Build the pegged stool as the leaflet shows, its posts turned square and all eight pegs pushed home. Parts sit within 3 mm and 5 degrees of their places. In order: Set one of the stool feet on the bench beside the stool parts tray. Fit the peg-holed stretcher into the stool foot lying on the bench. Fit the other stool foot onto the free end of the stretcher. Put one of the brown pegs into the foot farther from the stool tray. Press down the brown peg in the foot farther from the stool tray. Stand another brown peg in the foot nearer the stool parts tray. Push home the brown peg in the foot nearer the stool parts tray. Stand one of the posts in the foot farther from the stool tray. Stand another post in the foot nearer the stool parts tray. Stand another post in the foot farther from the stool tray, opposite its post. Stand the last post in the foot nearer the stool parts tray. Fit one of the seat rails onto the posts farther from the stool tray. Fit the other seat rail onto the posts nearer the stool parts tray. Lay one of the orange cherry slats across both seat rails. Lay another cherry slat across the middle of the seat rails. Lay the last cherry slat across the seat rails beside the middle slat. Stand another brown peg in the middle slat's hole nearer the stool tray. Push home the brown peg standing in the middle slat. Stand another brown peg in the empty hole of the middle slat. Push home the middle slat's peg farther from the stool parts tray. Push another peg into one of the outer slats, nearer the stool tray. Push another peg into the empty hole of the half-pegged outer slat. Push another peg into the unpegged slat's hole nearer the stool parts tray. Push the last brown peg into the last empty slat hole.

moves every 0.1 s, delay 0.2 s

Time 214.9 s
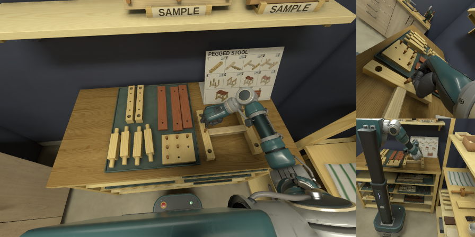C559 R534655333482598495402481488000t522544581i518548625m506544575r490540567l478539560e584619263 E496559

R500502500496501509500
R500504500497501506500
R500507499
R499508499
R499510499
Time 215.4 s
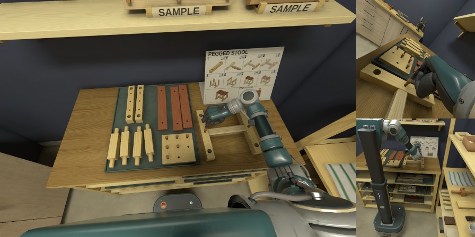C559 R535656333468594489406467491000t521544580i518548625m506544575r490540567l478539560e582620264 E496559

R499509499
R499509499i500498500
R499510499i500498500
Ri500498499
Ri500497499
